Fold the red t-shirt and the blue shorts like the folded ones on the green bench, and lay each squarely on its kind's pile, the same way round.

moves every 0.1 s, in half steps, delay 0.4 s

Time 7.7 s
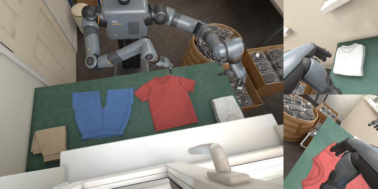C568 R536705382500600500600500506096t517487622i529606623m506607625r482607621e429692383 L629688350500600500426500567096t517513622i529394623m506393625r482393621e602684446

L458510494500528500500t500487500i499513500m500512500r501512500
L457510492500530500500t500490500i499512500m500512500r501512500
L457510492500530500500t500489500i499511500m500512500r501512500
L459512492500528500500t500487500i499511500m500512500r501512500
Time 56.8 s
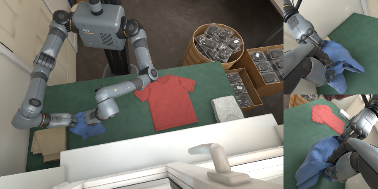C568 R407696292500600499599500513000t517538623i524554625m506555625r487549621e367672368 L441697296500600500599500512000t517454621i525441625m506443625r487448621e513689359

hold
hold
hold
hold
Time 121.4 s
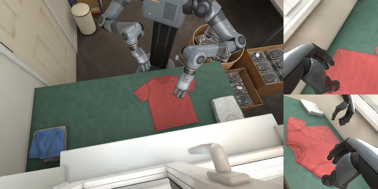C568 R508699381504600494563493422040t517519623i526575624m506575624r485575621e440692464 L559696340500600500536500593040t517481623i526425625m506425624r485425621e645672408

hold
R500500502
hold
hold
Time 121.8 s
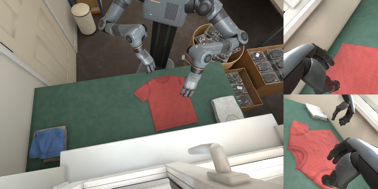C568 R512699380505600494566493425040t517519623i526575624m506575624r485575621e441692460 L565696340500600500533500594040t517481623i526425625m506425624r485425621e647672411

R504502498t500501500r500499500 L492502481500498500500t500499500i500501500m500501500r500501500
R508504497t500503500i500499500 L482504462500494500500t500497500i500502500
R513510493500502500500t501508499i500496500m500498500r500499500 L473510445500490500500t501492499i500504499m500502499
R517514492t500502500i500499500m500500501r500499500 L471516433500488500500t500498500i500501500m500501500
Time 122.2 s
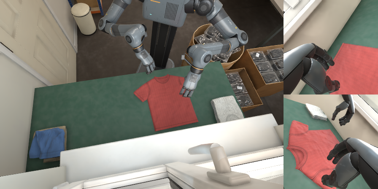C568 R512699380505600494566493425040t517519623i526575624m506575624r485575621e441692461 L565696340500600500533500594040t517481623i526425625m506425624r485425621e647672411

R517518492498502498500t500498500m500499500 L469520431500488500500t500502500i500499500
R515520493i500501500 L470522435500488500500
R515524495498502500500m500499500 L472526439500488500500
R514528497498502500500 L472530443500488500500
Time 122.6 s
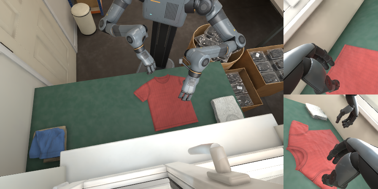C568 R514700379505600494565493424034t517523623i526573624m506574624r485574621e442693459 L560698331500600500528500596033t517477623i526428624m506426624r485426621e639674402

R510530497498502498500 L471534445500488500500
R508532497 L473536447498488500500
R508534497500502500500 L475538451498488500500
R508536499500502500500 L476540455500488500500
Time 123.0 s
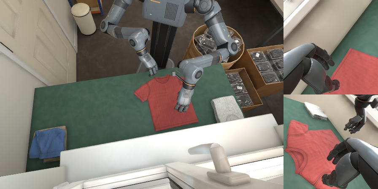C568 R518705377505600493564492424037t517520623i526574624m506574624r485574621e444695460 L554703317500600501519499598037t517480623i526426625m506426624r485426621e627676394

R506538499498502498500 L476542457500488500500
R504538500498502498500 L476542461500488500500
R500540500498504500500 L478546464500486500500
R500544500498504500500 L479550468500484502500
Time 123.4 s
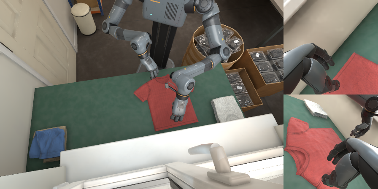C568 R520713377506600493563491423037t517520623i526574624m506574625r485574621e446698462 L548711305501600502510498599037t517480623i526426625m506426624r485426621e615678389

R500550500498504498500 L481556472500482502500
R500554502498504498500 L484560476500482500500
R500546502 L488550481500486500500
R500532500498502500500 L491536489500490500500
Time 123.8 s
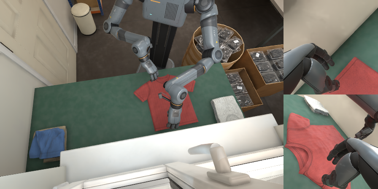C568 R520722376506599492561490422037t517520623i526574624m506574625r485574621e448700466 L543721297500600503500497600037t517480623i526426625m506426624r485426621e604679386

R500516500 L496518496
hold
L500500500
hold
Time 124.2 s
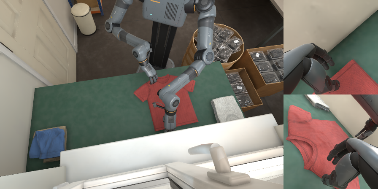C568 R520732376507599490559488420037t517520623i526574624m506574625r485574621e449702471 L539732292500600504488496599037t517480623i526426625m506426624r485426621e594680385

R500502500 L500502500
R500510500 L500510500
R500520500 L500520502
R500522500 L500522502
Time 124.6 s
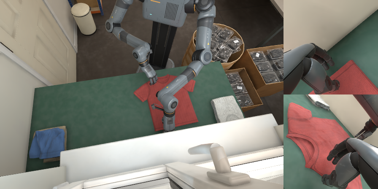C568 R520733376507599490559488420037t517520623i526574624m506574625r485574621e450702471 L539734291500600504487496599037t517480623i526426625m506426624r485426621e593680385

R502518500 L500520500
R502514500 L500514500
R500510500 L500510500
R500510500 L500508500
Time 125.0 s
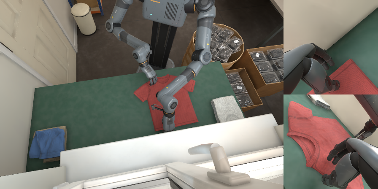C568 R520736376507599490559488420037t517520623i526574624m506574625r485574621e450703472 L539737292500600504487496599037t517480623i526426625m506426624r485426621e592681386

L500508500
R500508500t500500501 L500508500
L500512500
hold
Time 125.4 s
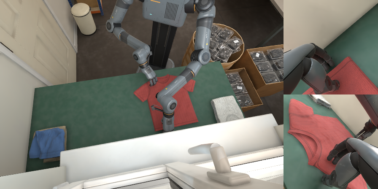C568 R521738376507599490559488420037t517520623i526574624m506574625r485574621e451703472 L539740292500600504487496599037t517480623i526426625m506426624r485426621e591681386

R498508498 Lt500500501
R498508498
Rt501500500 Li500500501
hold
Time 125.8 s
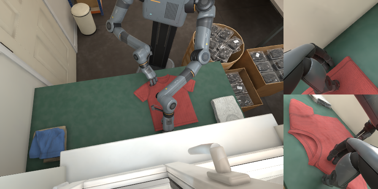C568 R521738376507599490559488420037t516520624i526574624m506574625r485574621e451703472 L539740292500600503487497599037t517480623i526427624m506427624r485426621e591682386

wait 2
Rt501503500i500498500m500497500r500497500 Lt500496500i500503500m500502500r500502500
R500508496t500508500i499492500m500491500r501492500 L502512504t500494500i499506500m500508501r501508500
R503508494t500503500i500499500m500499500r500495500 L501512506t500493499m500510500r501510500
R505508492t501517497i499493499m500497499r500495500 L499512506t500493499i499508499m500505500r500504500
R505506492t503532490i499487496m500494497r500497500 L499512508t500494500i499509499m500504500r500504500
R503506492t505540485i498480494m500489496r500497500 L499512508i499509499m500502500
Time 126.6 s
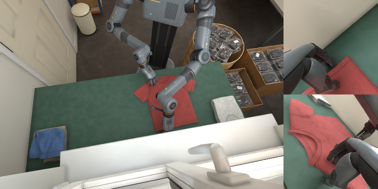C568 R521738376507599490559488420035t517520624i526572624m506572625r485572621e451703471 L539740292500600503487497599035t517479624i526427625m506428624r485427621e591682387

R503500492i499484495m500490497r500497500 L499512510
Rt502516493i499488496m500493499r500496500 Lt501492498i499509498m500503499r500505500
R500502498t502512495r500496500 L501512506t502481494i499515496m500507498r501506500
R500506498t501507498i499491497m500495499r500495500 Lt503478492i499516495m500508497
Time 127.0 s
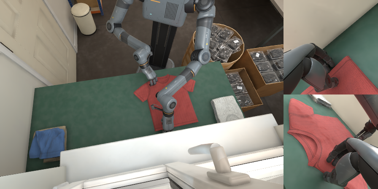C568 R521739375507599490559488420005t518541619i525560622m506565623r486566621e451703471 L539740292499600502487498599024t516472624i526428626m506436625r486435621e592682387

R500508498t501502501i499494499m500496500r500495500 Lt502486495i499510497m500505498
Rt500497503i500496500m500498501 Lt500497499i500502500m500502500r500502500
Rt500494503i500498500r500497500 Lt500501501i500500501m500500501
Rt500493503r500497500 L500506500t500503502i500499501
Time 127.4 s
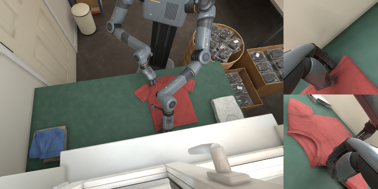C568 R522739375507599490559488420000t518551616i524557622m506560622r486561621e452704470 L539740294499600503487497599005t517461621i525439623m506440624r486441621e593683387

Rt500493503i500499500 L500506500t500504502r500502500
Rt500493503i500501501 Lr500502500
Rt500495502i500502501m500500501 Lt499505502r500502500
Rt500495502r500499500 Li500498501
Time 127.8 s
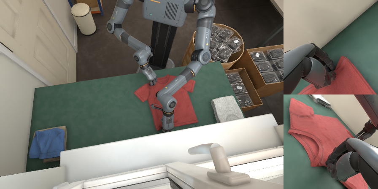C568 R522739375507599490559487420000t517547619i524557623m506558624r487557621e452704470 L539740294500600503487497599000t518459621i525442623m506442624r487443621e593683387

Rt500498501i500501500 Lt500503501i500499501m500501500
R500508500t501509497i500494498m500497499 L500508502t501492497i500506499m500505499r500501500
Rt503521490i499487495m500493497 L500510502t502479490i499513495m500508497
Rt504528485i499483493m500491496r500499500 Lt504472485i499518492m500510495r500501500
R498508500m500491496 Lm500510495r500501500
Ri499484493r500499500 L500510502
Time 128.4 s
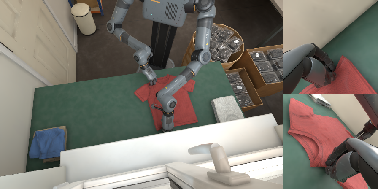C568 R522739374507599489559487420000t518542622i524556623m506557624r487554621e452704470 L539740293500600503487497599000t518459622i525442624m506443624r487446621e593683387

R498510500t505523487m500493497r500499500 L500512500i499517492r500501500
Ri499483492r500499500 Lt504477487r500501500
Rr500499500
Rt505523487m500492497r500499500 Li499516493r500501500
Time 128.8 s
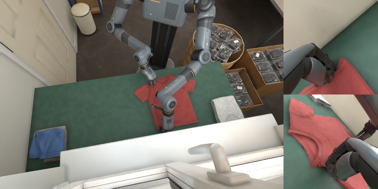C568 R522739374508599489559487420000t516548619i524555623m506554623r487553621e452704470 L539740294500600503487497599000t517453619i524444623m506444624r487447621e592683387

Lm500511495
R498512500
Rr500499500
Rt505524486 Li499517492
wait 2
R498504500 L502504500
R498494500 L502494500
R498480500 L500482500t505476487r500501500
R500468500i499483492 L500470502
R500466500 L500464502m500511495
R500468500t506522488i499482492m500492496 L500466500
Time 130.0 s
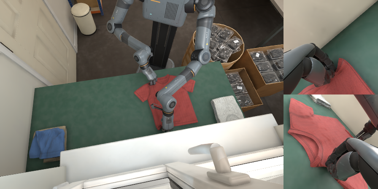C568 R522739374507599490559487420000t516548620i524554623m506553623r487551621e452704470 L539740294500600503487497599000t517453620i524445623m506445624r487448621e593683387

R500476500 L500474498t505476486
R500484500 L500484498r500501500
Ri498481491 Li499517492
Rt506522487m500491496
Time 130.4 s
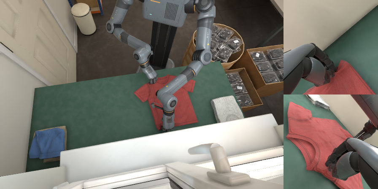C568 R522732374507599490559488420000t516550619i524555623m506553623r487551621e451703468 L539734294500600504487496599000t517453620i524445623m506445624r487449621e594681386

L500500500
R500500500t505518490i499483493m500493497
Rt503511494i499488496m500495498
Rt502505497i499492497m500497499
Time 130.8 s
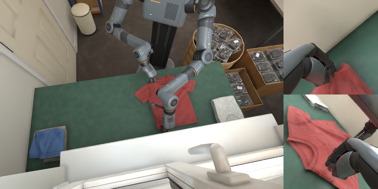C568 R522730374507599490559488420000t516551619i524555624m506553623r487551621e450702468 L539731294500600504487496599000t517453620i524445623m506445624r487450621e595681386

R500502500t501499499i500497499m500502500r500504500 L500502500
R500506500502500502500t500483502i501511501m500510501r499515501 L500508502498500500500
R502510500506500505500t498467503i502522502m500524503r498526501 L500514502
R502512500506500505500t499466503i502525502m500520502r498520500 L500518500498498500500
R502514502506500505500t500478501i502516500m500515500 L500520500496498500500
R502514502506500503500t501491500m500508499r499506499 L500520502496498500500
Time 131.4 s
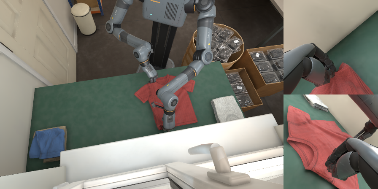C568 R522730374507599490559488420000t516548619i524555624m506554624r487553621e450702468 L539731293500600503487497599000t517453620i524445623m506445624r487450621e595681386

R502512500506500503500t501498500i500501499m500505499 L500516502
R500508500504500502500 L500512500498498500500
R500504500502500502500 L500508500
L500504500
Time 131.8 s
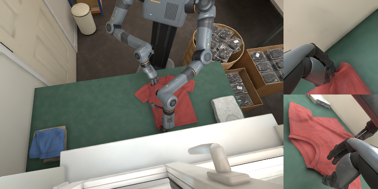C568 R522733375504600494559493420047t515514623i527580626m506576626r485576621e451702466 L539735294500600501486499599000t517453620i524445623m506445624r487450621e594683387

Rt501501501i500499499m500499499
hold
hold
hold
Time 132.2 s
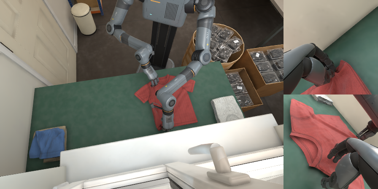C568 R522734375502600497559496419050t516513623i527580625m506580625r485579621e452702465 L539738294500600500485500599000t517453620i524445623m506445624r487450621e594683388

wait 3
Lt504478488i499516493m500510495r500499500
Lt502494497i500504498m500500499r499490501
L500498500t501518503i501486501m500484500r498477501
L500496500t499534505i502478502m500475502r498474500
L500494500t500533504m500481501r498483499
L500496500500498500500i501486500m500487500r499490499
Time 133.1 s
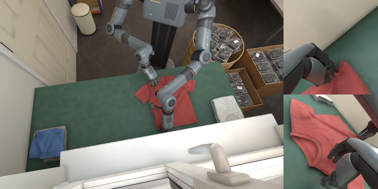C568 R522734375502600497559496419048t517514624i526579624m506579624r485579621e452702465 L539738294500600500485500599000t516451619i524445623m506447623r487448621e594683388

L500496500
hold
L500498500m500499500
L500498500
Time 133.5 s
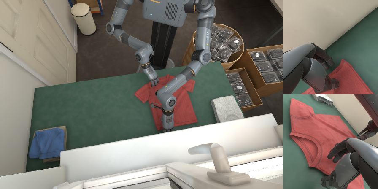C568 R522734375502600497559496419048t517514624i526579624m506579624r485579621e452702465 L539737294500600500485500599044t516484624i526424625m506423625r485423621e594683388

hold
hold
hold
R500502496t500502500i500499500r500498500 L502500502t500498500r500502500
R499504490t501512499i500494500m500497500 L502502502500498500500t501491500i500504500m500502500
